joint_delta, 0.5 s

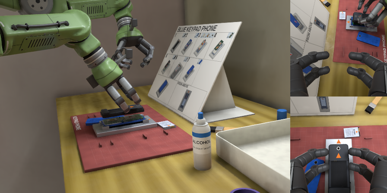R joints -32 -23 59 55 138 80 -73, 518 -10 66, 49 -4 -87, -7 -100 0, 38, tips 18 -27 131, 18 27 131, -18 29 131, -18 -29 131. L joints 13 28 30 35 75 -125 35, 616 189 148, 0 -53 -85, -100 1 0, 38, tips 18 27 130, 18 -27 131, -18 -27 130, -18 27 130. Torso joints 797. Camera 275 -785 275, 34 91 -22, 93 -36 -8

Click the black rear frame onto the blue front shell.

R504504489497510483503500t500501500i500500500m500491497r500508497 L500501500500500500500501t500500500i500499500m500500500r500500500
